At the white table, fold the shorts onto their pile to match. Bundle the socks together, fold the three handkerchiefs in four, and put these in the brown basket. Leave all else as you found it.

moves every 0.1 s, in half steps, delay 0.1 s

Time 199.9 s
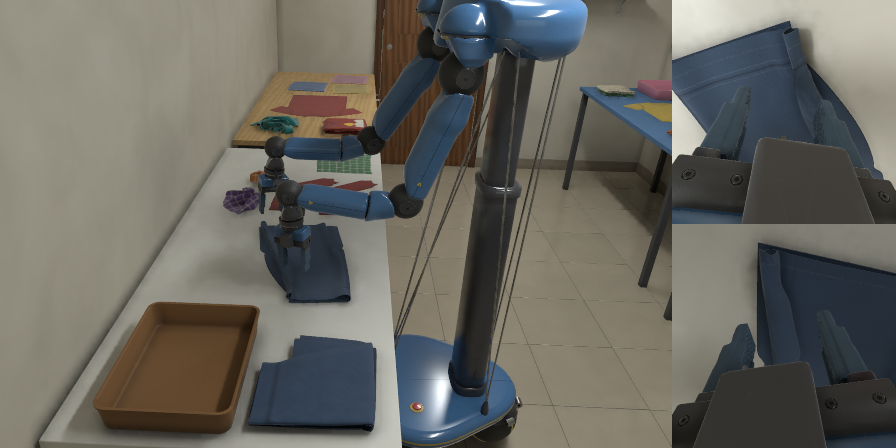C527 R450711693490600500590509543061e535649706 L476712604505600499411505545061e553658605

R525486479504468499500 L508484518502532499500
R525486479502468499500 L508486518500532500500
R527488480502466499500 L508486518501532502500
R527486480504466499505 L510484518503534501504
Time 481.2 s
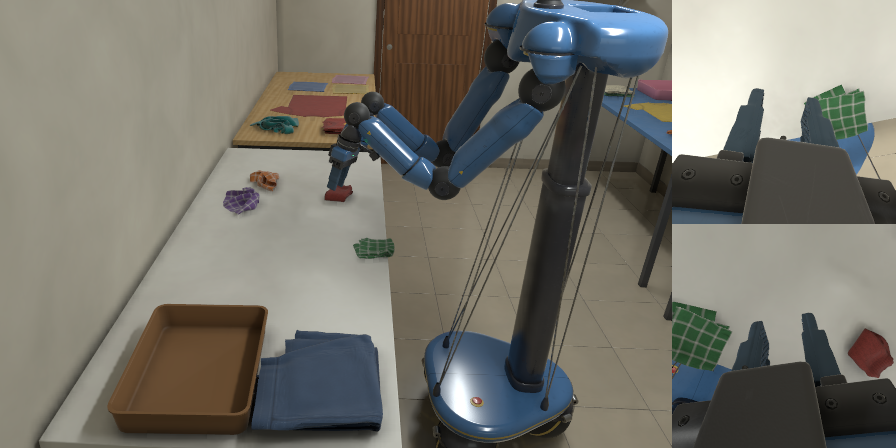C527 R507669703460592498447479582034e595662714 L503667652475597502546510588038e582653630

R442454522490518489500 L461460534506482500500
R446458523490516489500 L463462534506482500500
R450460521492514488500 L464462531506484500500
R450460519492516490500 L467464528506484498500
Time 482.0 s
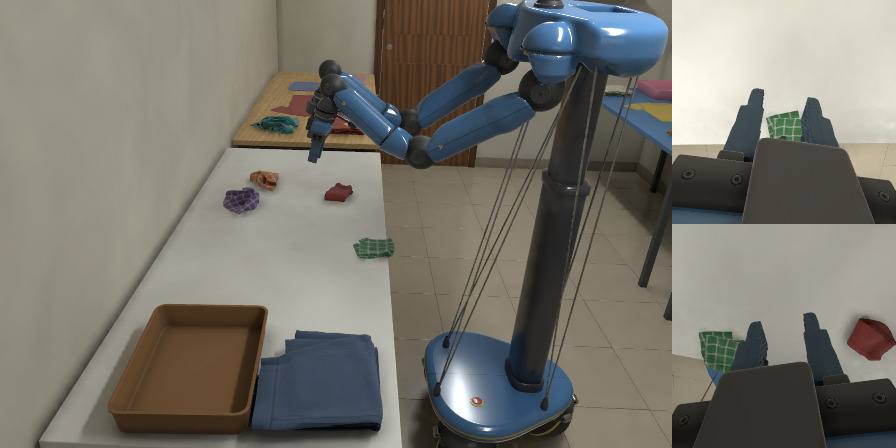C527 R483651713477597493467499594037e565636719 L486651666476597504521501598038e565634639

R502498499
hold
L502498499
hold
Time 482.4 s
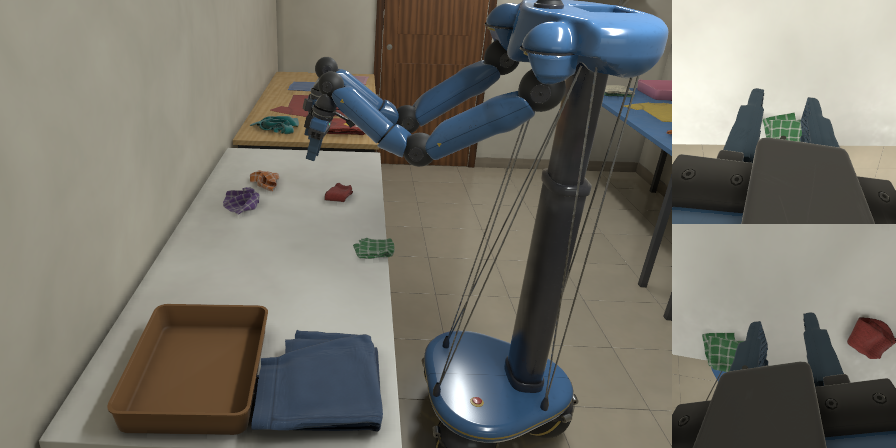C527 R483650713477597493468500595037e564635719 L486650666476597505520500598038e565633639

hold
hold
R500500500
hold
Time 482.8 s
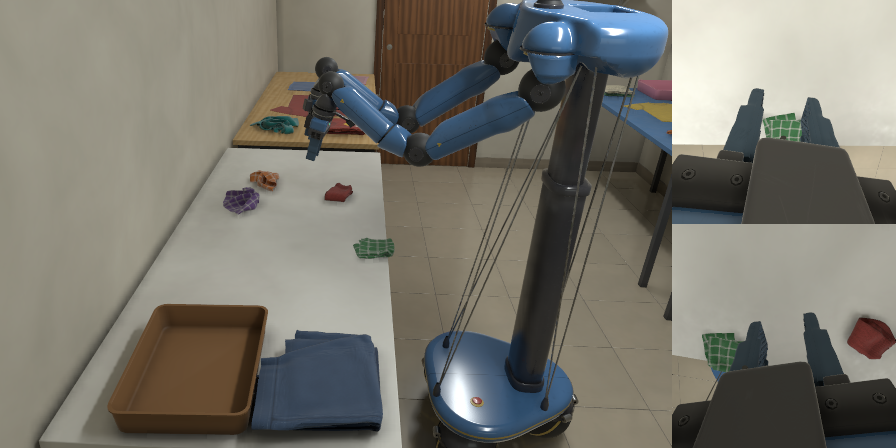C527 R482650713477597493468500595037e564635719 L486650667476597505520500598038e565633639

hold
B500499500
B502495501
B505489503
B510480505
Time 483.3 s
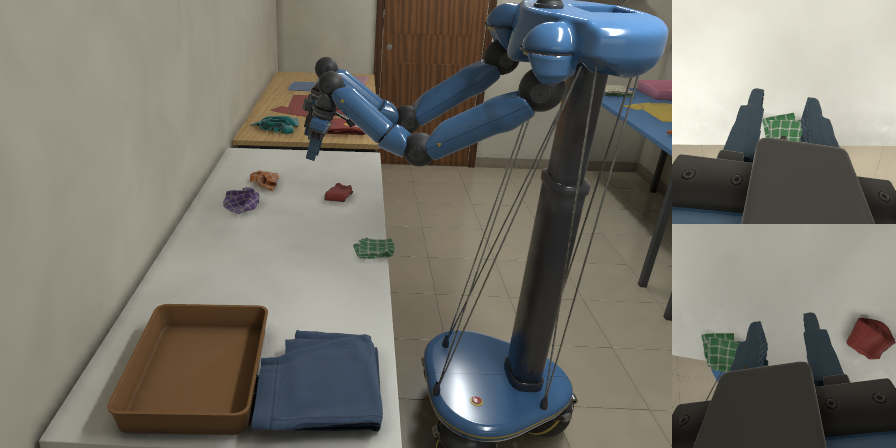C527 R482650713477597493468499595037e564635719 L486650667476597505519500598038e565633640

B514472507
B517465508
B520459510
B523453511
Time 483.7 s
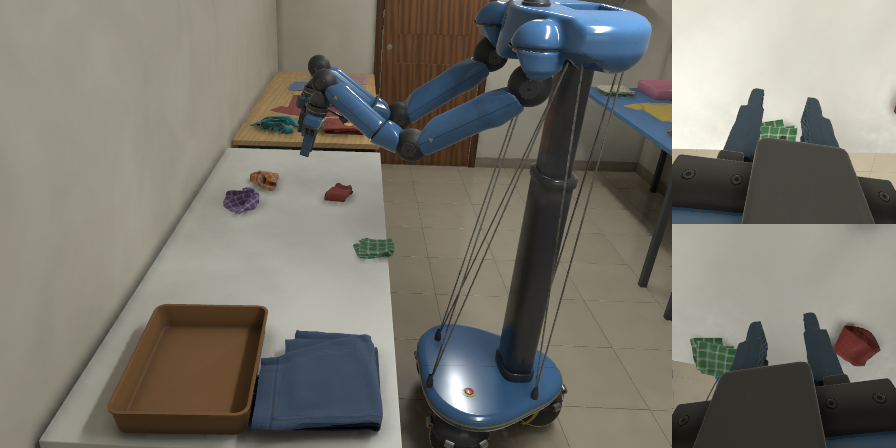C527 R475650723477597492466499594037e557635729 L479650677476597504517500598038e560633649

B525448513
B527444514
B529441515
B530440514
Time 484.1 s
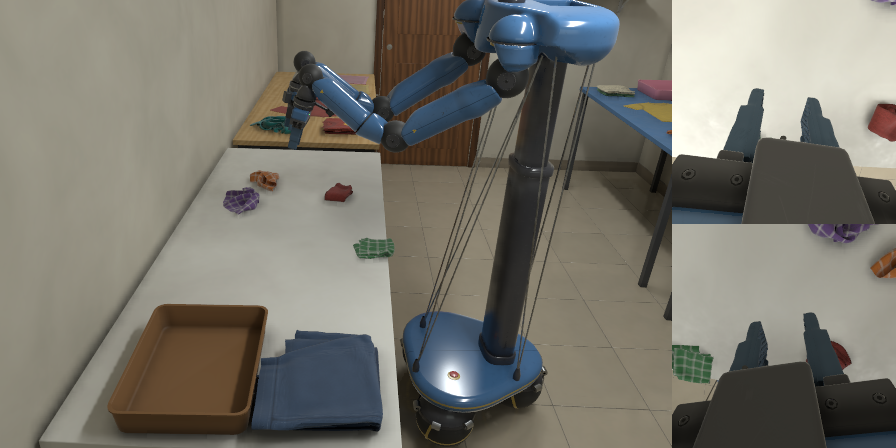C527 R462650740478597491462499593037e544635748 L468650693476597503513500599038e550633669

B530440514
B529440515
B529441515
B528444514
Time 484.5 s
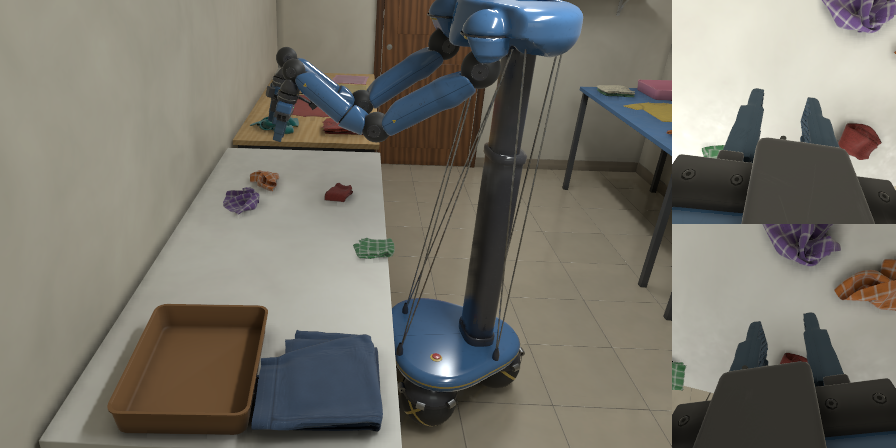C527 R445651758478597490458500591037e528635770 L454650713476597502509500600038e537633691

B526447513
B523452512
B521457511
B518463509
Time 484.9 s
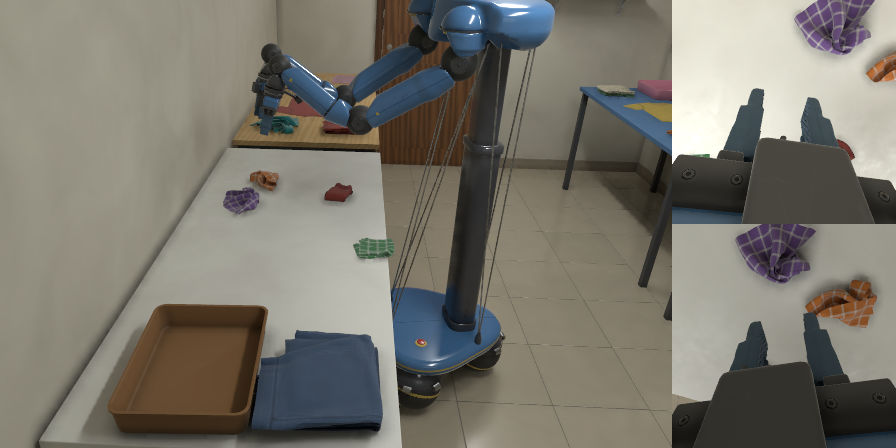C527 R431651773479597489454500589037e513635789 L441650728476597501505500600038e525633710

B514470507
B510478505
B507486503
B503494502
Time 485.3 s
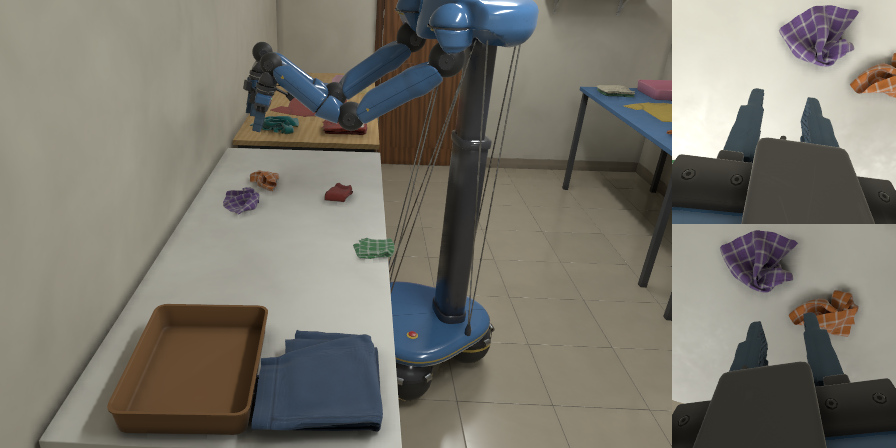C527 R423651781479597489453500588037e504635799 L434650736476597500503500600038e518633721

hold
hold
hold
hold
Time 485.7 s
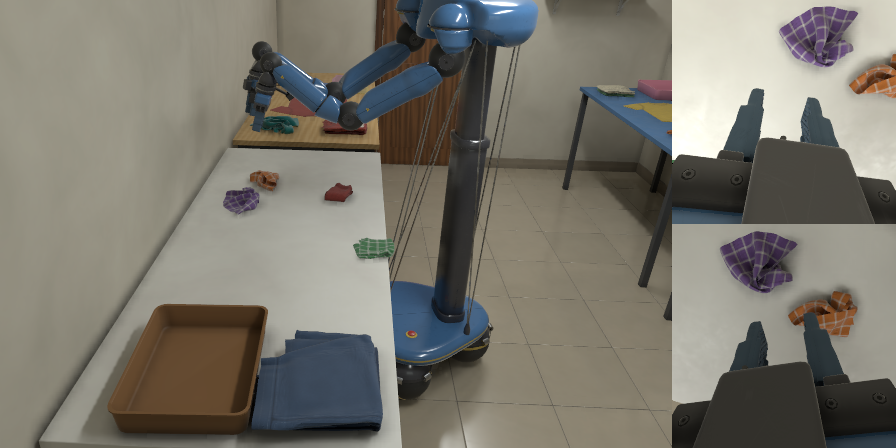C527 R423650780479597489452500588037e503635800 L435650735476597501502500600038e517633722

hold
hold
hold
hold
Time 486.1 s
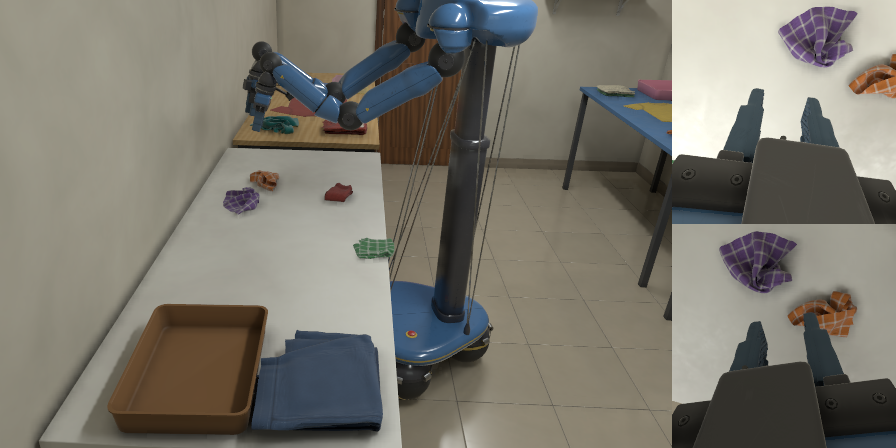C527 R423650781479597489453500588037e503635800 L434650736476597500503500600038e517633722

hold
R502500499 L502500499
R500506500e500508500 L500506500e500508500
R501516502e500516500 L501516502e500516500
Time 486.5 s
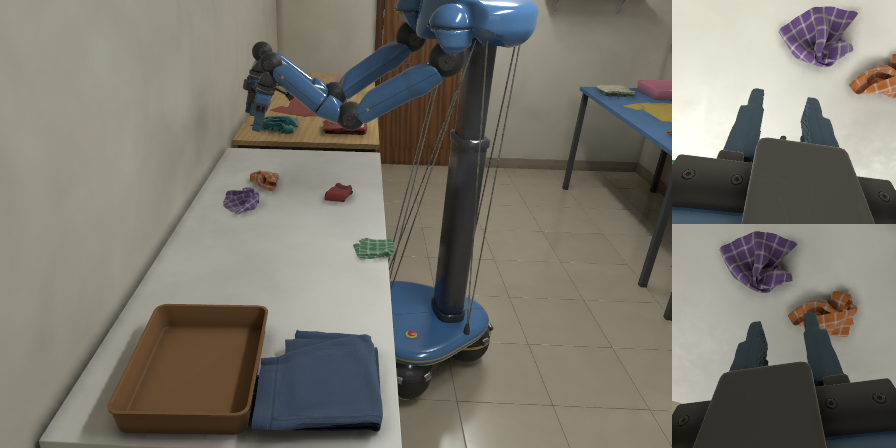C527 R423651781479597489452500588037e503635800 L435650735476597501502500600038e517633722

R501524502e500526500 L500524500e500526500
R500532500e500534500 L500532500e500534500
R499542498e500540500 L500542500e500540500
R499548498e503544501 L500548500e502544499
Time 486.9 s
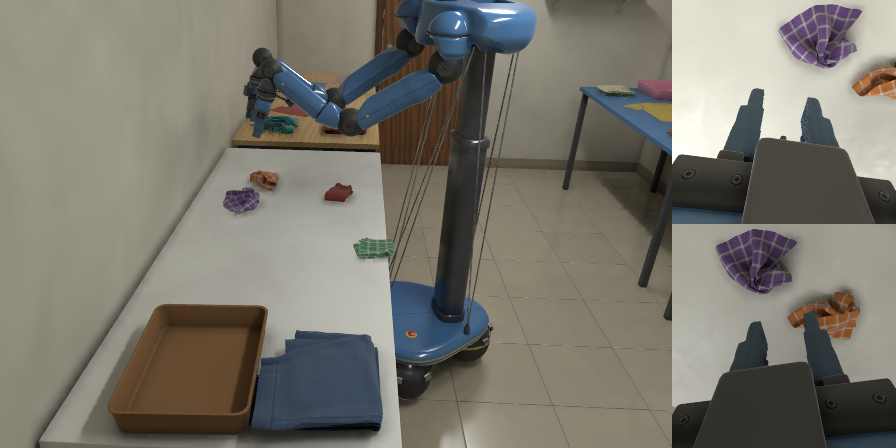C527 R423657781479597489453500588037e503640801 L434657736476597500503500600038e517639722

R500548500e503546501 L500550500e502546499
R501546502e502544499 L500546500e502544499
R501542502e500542500 L500540500e502542499
R500538500e500540500 L502538499e500542500
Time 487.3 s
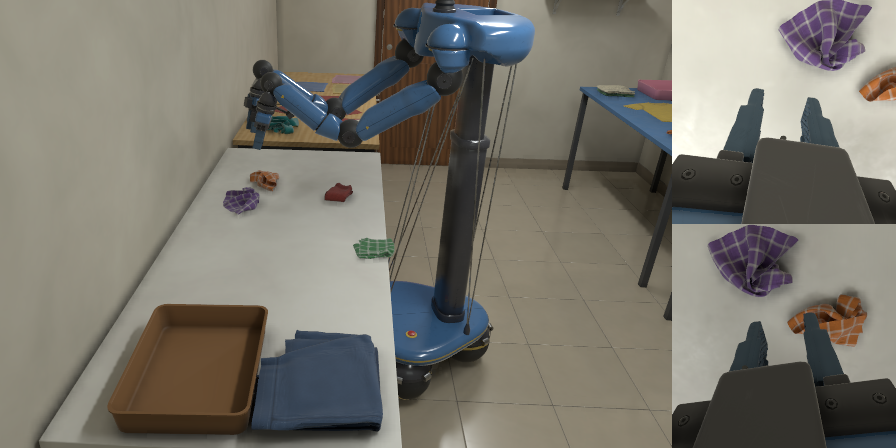C527 R423668781479597489453500588037e503650801 L434668736476597500503500600038e517648722

R502538499e500540500 L502540499e500542500
R502538499e500540500 L500538500e500540500
R500540500e500540500 L500540500e500540500
R500538500e500540500 L501538502e500540500
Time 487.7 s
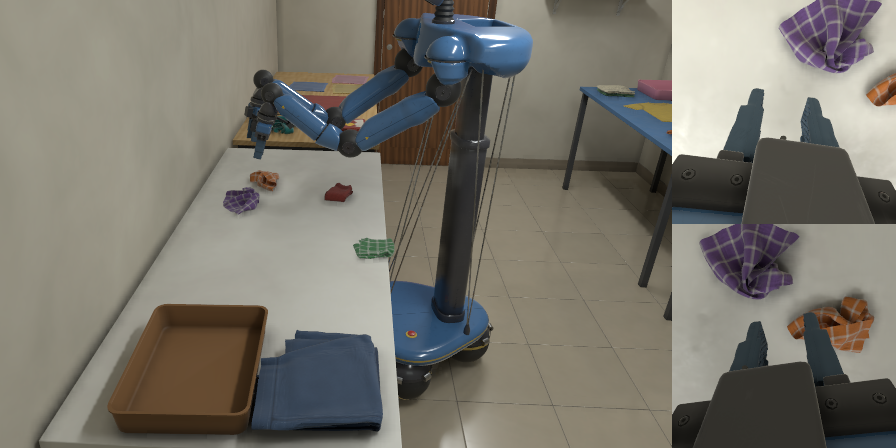C527 R423677781479597489453500588037e503659801 L434677736476597500503500600038e517658722

R500538500e500540500 L501540502e500540500
R500538500e500540500 L502538499e500540500
R500540500e500540500 L502540499e500540500
R502538499e500540500 L500538500e500540500
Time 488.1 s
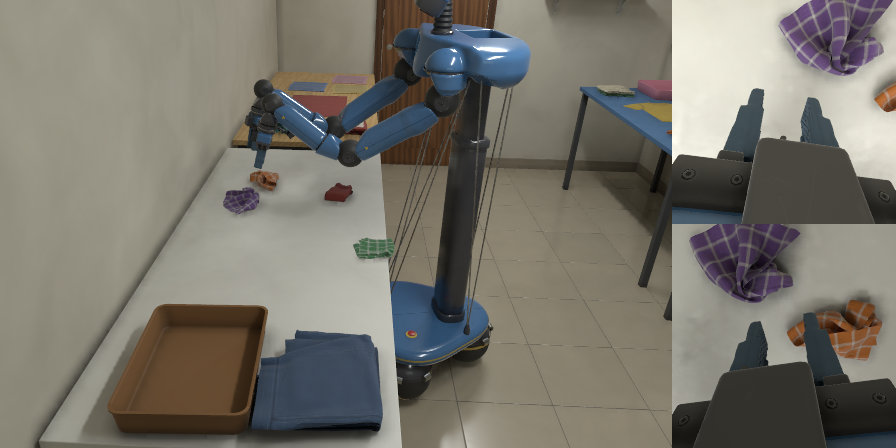C527 R423686781479597489453500588037e503668801 L434686736476597500503500600038e517667722

R502538499e500540500 L500540500e500540500
R500540500e500540500 L500540500e500540500
R500540500e500540500 L500540500e500540500
R500538500e500540500 L502538499e500540500
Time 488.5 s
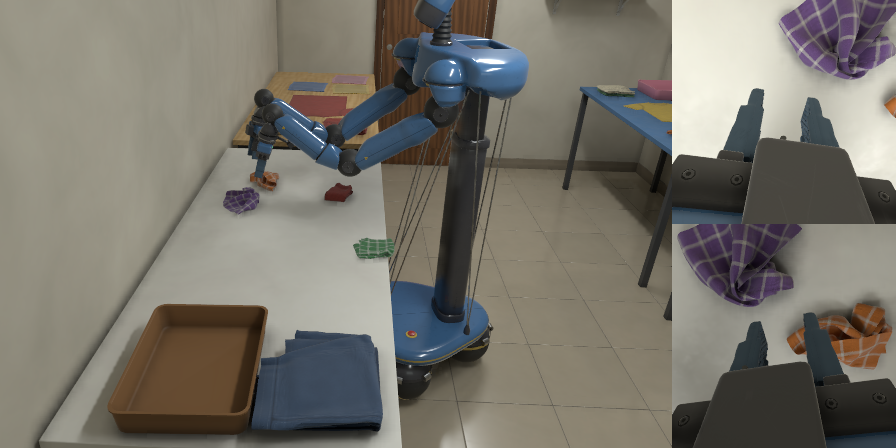C527 R423695781479597489453500588037e503677801 L434695736476597500503500600038e517676722

R500538500e500540500 L502538499e500540500
R500538500e500540500 L500538500e500540500
R502538499e500540500 L500538500e500540500
R502536499e500540500 L500536500e500538500
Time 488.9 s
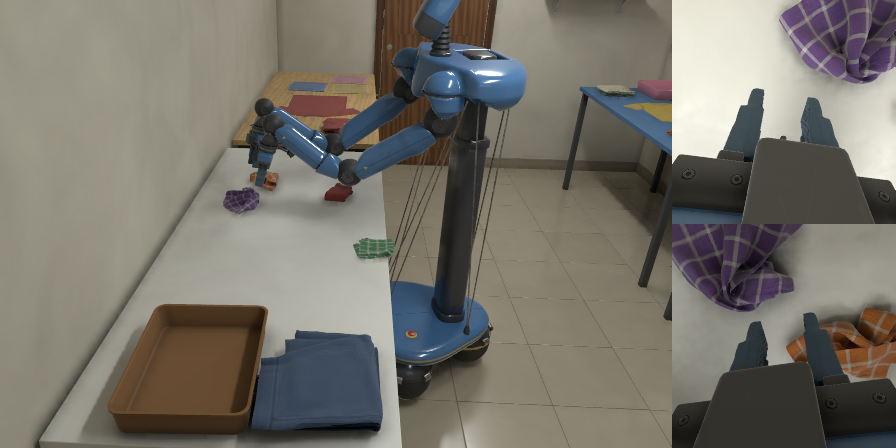C527 R423704781479597489453500588037e503686801 L434704736476597500503500600038e517685722

R500536500e500538500 L500536500e500538500
R501532502e498536501 L500532500e498536501
R501524502e496532499 L502524499e496532501
R500514500e497520499 L502514499e498520501
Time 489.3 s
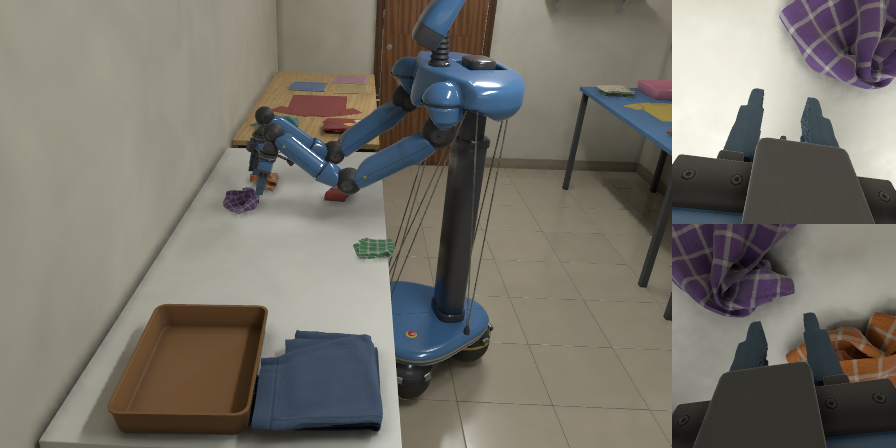C527 R423712781479597489453500588037e503695801 L434712736476597500503500600038e517693722

R502506499
hold
hold
L501502502
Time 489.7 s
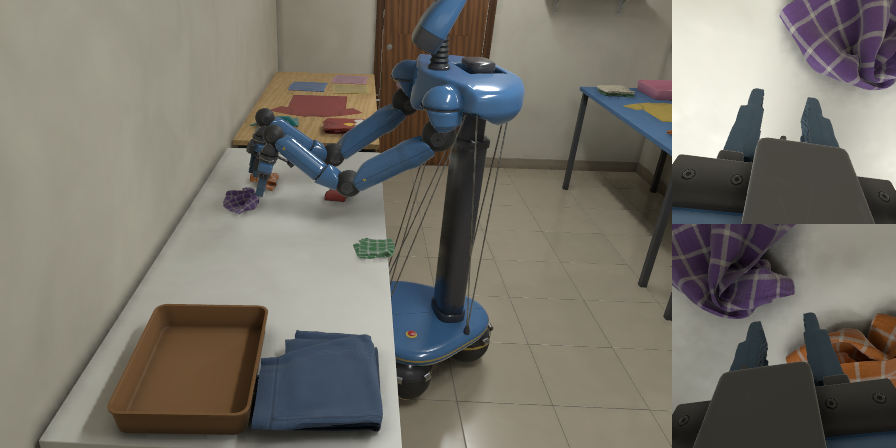C527 R423713781479597489453500588037e503697800 L434712735476597500503500600038e517695722

hold
R496502499
R483502493499500503500 L496500499
R466500488497498503500 L489502498
